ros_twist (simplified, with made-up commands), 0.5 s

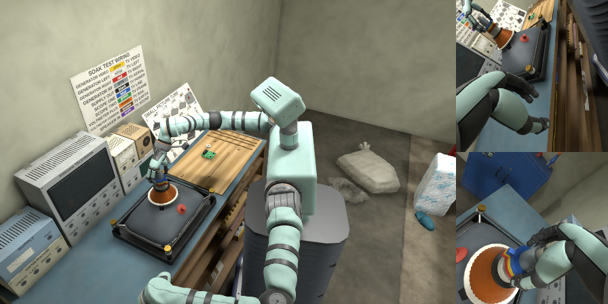R 529 70 1043, 1 -2 -100, 45 89 -1, 52, tips 13 6 105, 21 71 105, 6 71 105. L 378 465 953, -1 0 -100, -37 93 0, 36, tips 13 -15 104, 20 -63 106, 6 -64 105. Base. Camera 133 874 1868, 12 -77 -63, -99 -16 0

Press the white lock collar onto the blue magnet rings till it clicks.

right_twist: {linear: {x: -0.005, y: -0.016, z: 0.091}, angular: {x: 0.00, y: 0.00, z: 0.00}}
right_gripper: {position: 0.052}
right_thumb: {thumb_x: 0.000, thumb_y: 0.002, thumb_z: 0.000}
right_index: {index_x: 0.000, index_y: 0.000, index_z: 0.000}
right_middle: {middle_x: 0.000, middle_y: 0.000, middle_z: 0.000}
left_twist: {linear: {x: 0.000, y: 0.000, z: 0.000}, angular: {x: 0.00, y: 0.00, z: 0.00}}
left_gripper: {position: 0.036}
left_thumb: {thumb_x: 0.000, thumb_y: 0.000, thumb_z: 0.000}
left_index: {index_x: 0.000, index_y: 0.000, index_z: 0.000}
left_middle: {middle_x: 0.000, middle_y: 0.000, middle_z: 0.000}
cmd_vel: {linear: {x: 0.000, y: 0.000}, angular: {z: 0.000}}
